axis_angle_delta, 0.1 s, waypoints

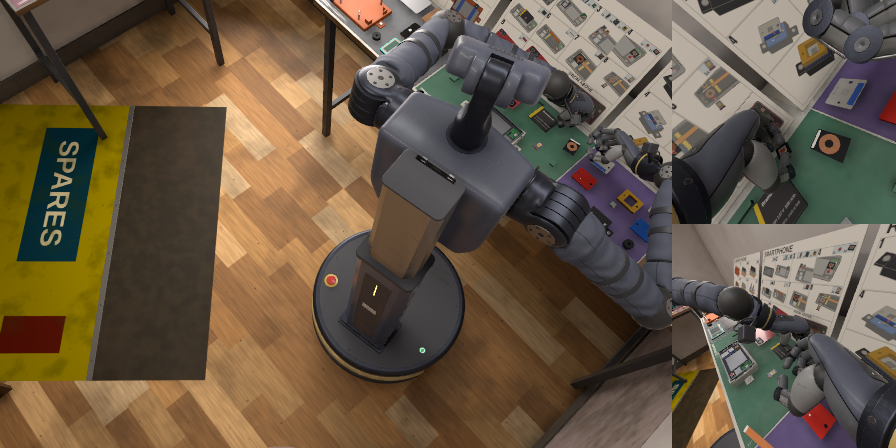R 432 -211 923, -30 72 -63, 92 38 0, 2, tips 17 34 106, 18 60 108, 6 43 74, -10 40 66, -21 39 59. L 559 -148 817, 2 -8 -100, -79 61 -7, 6, tips 18 -32 107, 18 -61 108, 6 -44 67, -10 -41 60, -21 -41 54. Base. Camera -596 -141 2164, 33 22 -92, 62 -79 4

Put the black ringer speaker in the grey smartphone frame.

right position: 0.0 0.0 0.0; rotation: -0.67 0.19 0.72 0.5; gripper: 0.3; thumb: 0.0 -0.1 0.0; index: 0.0 0.0 0.0; middle: 0.0 0.0 0.0; ring: 0.0 0.0 0.0; little: 0.0 0.0 0.0
left position: -0.7 0.5 3.8; rotation: -0.87 -0.42 -0.26 0.1; gripper: 0.0; thumb: 0.1 -0.3 -0.1; index: 0.1 0.3 -0.1; middle: 0.0 0.0 0.0; ring: 0.0 0.1 0.1; little: 0.0 0.0 0.0
base: 0.0 0.0 0.0
